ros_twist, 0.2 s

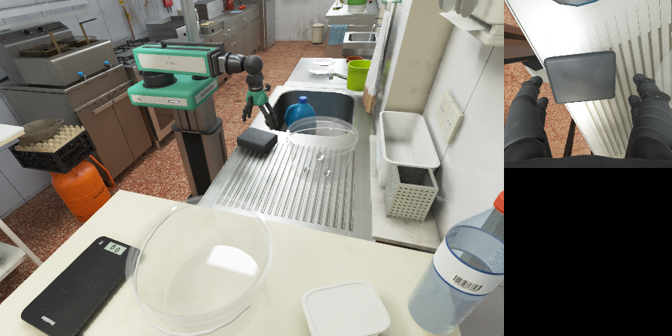R 89 502 125, -6 3 -100, 33 94 1, 126, tips 18 -74 147, 18 74 147, -18 74 147, -18 -74 147. Camera 1086 838 676, -74 -29 -61, -32 95 -7

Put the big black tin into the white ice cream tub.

twist: {linear: {x: -0.069, y: -0.034, z: 0.000}, angular: {x: -0.07, y: -0.26, z: 0.33}}
gripper: {position: 0.126}
thumb: {thumb_x: 0.000, thumb_y: 0.000, thumb_z: 0.000}
index: {index_x: 0.000, index_y: 0.000, index_z: 0.000}
middle: {middle_x: 0.000, middle_y: 0.000, middle_z: 0.000}
ring: {ring_x: 0.000, ring_y: 0.000, ring_z: 0.000}
